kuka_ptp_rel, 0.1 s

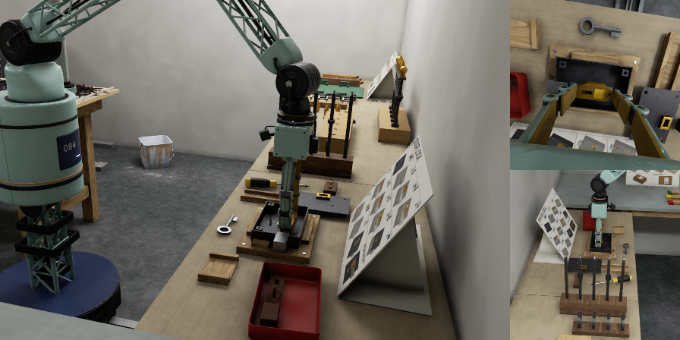R joints 15 59 78 0 44 -15, 934 -242 830, 0 0 -100, 0 100 0, 90. Torso joints 150. Base. Camera 1087 -1349 1362, -20 91 -35, 97 23 4

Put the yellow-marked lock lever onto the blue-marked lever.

PTP_REL {A1 0.00, A2 0.10, A3 0.03, A4 0.00, A5 -0.13, A6 0.00}
GRIP(78.3)
